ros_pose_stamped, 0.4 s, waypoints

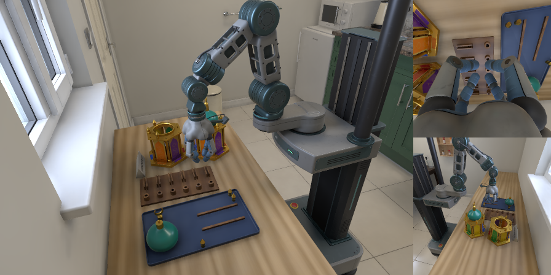R 502 19 149, 0 0 -100, 79 61 0, 25, tips 0 -22 158, 22 0 158, 0 22 157, -22 0 157. Base. Camera 665 800 730, -20 -82 -54, -96 28 -7
pose: {position: {x: 0.5017, y: 0.0189, z: 0.1489}, orientation: {x: 0.439, y: 0.898, z: 0.000, w: 0.003}}
gripper: {position: 0.0249}
thumb: {thumb_x: 0.0000, thumb_y: -0.0219, thumb_z: 0.1577}
index: {index_x: 0.0218, index_y: 0.0000, index_z: 0.1575}
middle: {middle_x: 0.0000, middle_y: 0.0220, middle_z: 0.1572}
ring: {ring_x: -0.0215, ring_y: 0.0000, ring_z: 0.1570}
base: {forward: 0.0000, left: 0.0000, turn_left: 0.000}

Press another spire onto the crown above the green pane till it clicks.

pose: {position: {x: 0.4286, y: 0.1266, z: 0.0992}, orientation: {x: 0.340, y: 0.940, z: 0.001, w: -0.001}}
gripper: {position: 0.0245}
thumb: {thumb_x: 0.0000, thumb_y: -0.0224, thumb_z: 0.1571}
index: {index_x: 0.0217, index_y: 0.0000, index_z: 0.1576}
middle: {middle_x: 0.0000, middle_y: 0.0221, middle_z: 0.1572}
ring: {ring_x: -0.0222, ring_y: 0.0000, ring_z: 0.1572}
